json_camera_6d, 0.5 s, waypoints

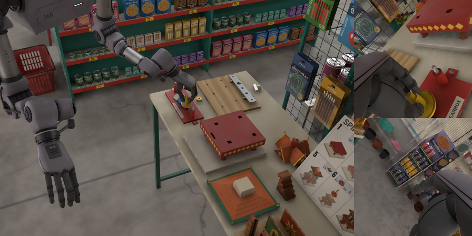R -309 197 964, -6 92 39, 62 34 -71, 96, tips 15 -12 123, 26 105 124, 5 106 125, -16 106 122, -40 102 103. L 44 -85 1581, 2 77 64, -99 -7 11, 11, tips 16 -34 124, 22 -61 125, 5 -59 125, -12 -43 56, -28 -40 51. Base. Camera 1065, 1 -74 -67
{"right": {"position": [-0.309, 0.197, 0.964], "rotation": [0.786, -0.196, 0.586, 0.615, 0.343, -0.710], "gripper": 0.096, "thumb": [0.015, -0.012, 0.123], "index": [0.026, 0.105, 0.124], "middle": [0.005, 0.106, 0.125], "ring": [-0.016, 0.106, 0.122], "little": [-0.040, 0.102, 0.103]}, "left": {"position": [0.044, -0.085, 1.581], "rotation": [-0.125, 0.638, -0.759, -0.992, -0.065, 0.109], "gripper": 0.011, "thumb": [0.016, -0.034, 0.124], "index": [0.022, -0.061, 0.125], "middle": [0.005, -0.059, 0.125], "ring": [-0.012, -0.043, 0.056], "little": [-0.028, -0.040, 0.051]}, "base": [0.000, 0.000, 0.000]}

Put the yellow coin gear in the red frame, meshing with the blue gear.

{"right": {"position": [-0.310, 0.197, 0.965], "rotation": [0.786, -0.196, 0.586, 0.615, 0.343, -0.710], "gripper": 0.096, "thumb": [0.015, -0.012, 0.123], "index": [0.026, 0.105, 0.124], "middle": [0.005, 0.106, 0.125], "ring": [-0.016, 0.106, 0.122], "little": [-0.040, 0.102, 0.103]}, "left": {"position": [0.044, -0.082, 1.584], "rotation": [-0.262, 0.615, -0.744, -0.965, -0.156, 0.212], "gripper": 0.000, "thumb": [0.018, -0.054, 0.117], "index": [0.021, -0.050, 0.121], "middle": [0.005, -0.049, 0.121], "ring": [-0.012, -0.043, 0.056], "little": [-0.028, -0.040, 0.051]}, "base": [0.000, 0.000, 0.000]}
